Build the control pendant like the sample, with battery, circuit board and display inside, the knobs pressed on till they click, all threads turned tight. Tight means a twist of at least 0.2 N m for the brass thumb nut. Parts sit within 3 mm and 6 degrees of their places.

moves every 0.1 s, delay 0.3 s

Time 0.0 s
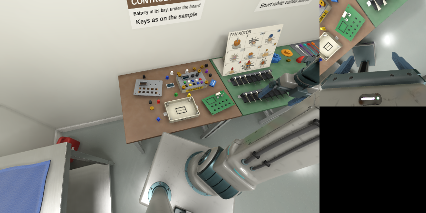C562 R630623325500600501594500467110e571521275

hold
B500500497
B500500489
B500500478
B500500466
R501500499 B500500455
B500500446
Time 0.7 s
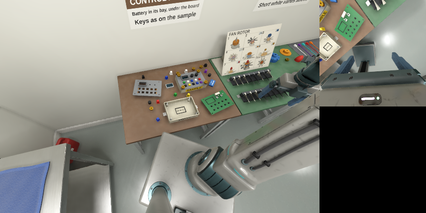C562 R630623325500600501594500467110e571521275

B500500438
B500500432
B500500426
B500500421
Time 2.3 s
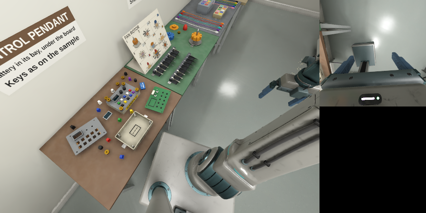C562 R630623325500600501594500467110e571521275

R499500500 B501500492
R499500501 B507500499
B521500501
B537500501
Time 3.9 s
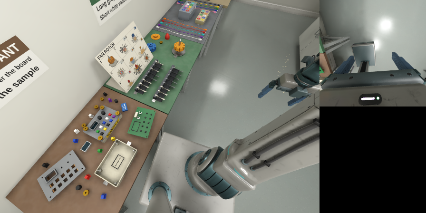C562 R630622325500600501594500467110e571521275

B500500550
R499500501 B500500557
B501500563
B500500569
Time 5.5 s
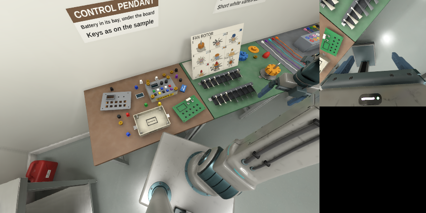C562 R629623325500600501594500467110e571521275

B500500554
B500500547
R501500499 B500500539
B500500530
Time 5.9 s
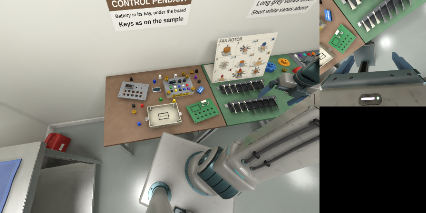C562 R629623325500600501594500467110e571521275

B500500520
B500500510
R500500499
hold
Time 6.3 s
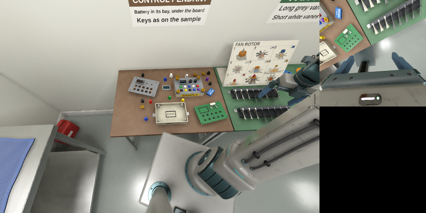C562 R629623325500600501594500467110e571521275

hold
hold
hold
R496508508500502500460
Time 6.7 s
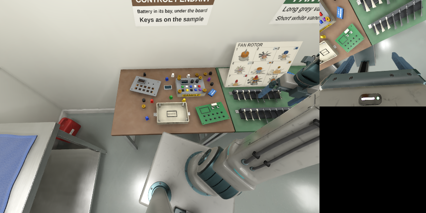C562 R629623325500600501594500467110e571521275

R491516517500504500460
R485525528500506500466
R482530534500507500500
R481533537500508500500
R480534538500508500500
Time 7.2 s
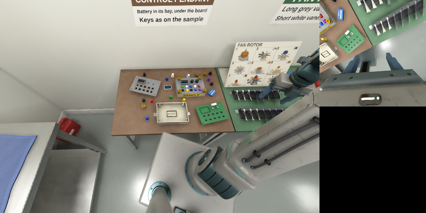C562 R627627329500600501593500463059e573523279

R480534538501508500500
R480534537501508500500
R480534537500508500500
R480535537500508500500
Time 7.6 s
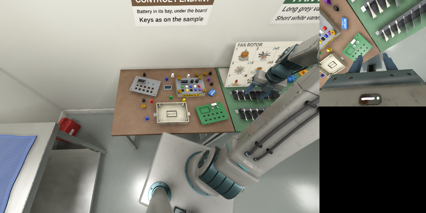C562 R619641345500600500588500453058e576529293

R480534538501508499500
R480534537501508499500
R480534537500508500500
R482535536500508500500
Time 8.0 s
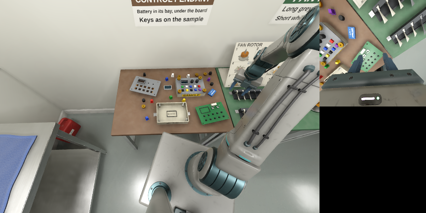C562 R610656361500600500582500443058e577538308

R483537534501508500500
R484539530501508500500
R489536521500506500500
R495531512
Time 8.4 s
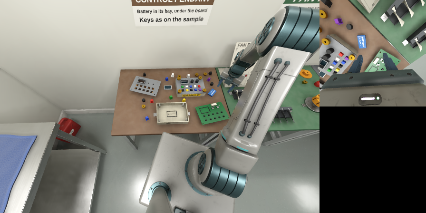C562 R602670376500600500575500433058e574550323

R498524504501501500500
R499518500
R500510499
R500504500
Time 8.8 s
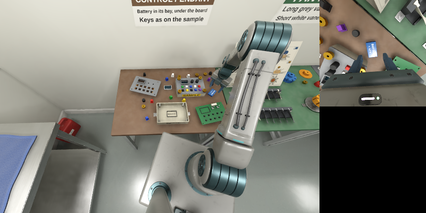C562 R598685384500600500570500428058e574561331

hold
hold
R501508500500497500500
R502516501500494500500
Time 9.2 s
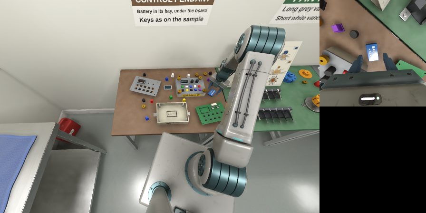C562 R598689384500600501569501428058e574563333

R502517501500495500500
R501512501
R500506501
hold
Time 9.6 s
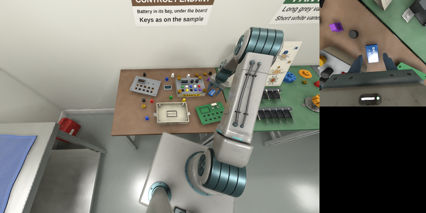C562 R598693384500600501573500432058e576566334

R500500500
hold
hold
hold
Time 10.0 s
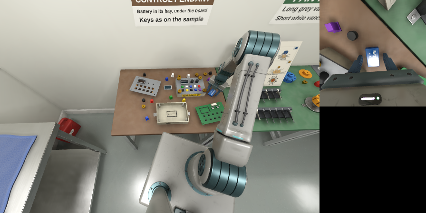C562 R598695385500600501574501432058e576568335

R500500500500499500472
hold
R501500500500500500500
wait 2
R500500499500500500493
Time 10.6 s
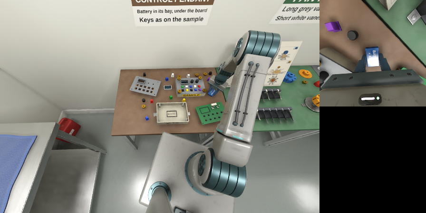C562 R598695385500600501574501433035e576568335

R500500499500500500504
hold
hold
hold
hold
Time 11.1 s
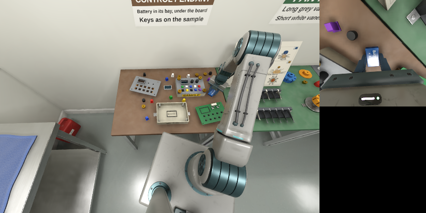C562 R599695384500600501574501433035e576567335

R500487500500499500500
R499473500500495500500
R494460497500483500500
R486457492500471500500
R472468485500464500500
R459483478499463500500
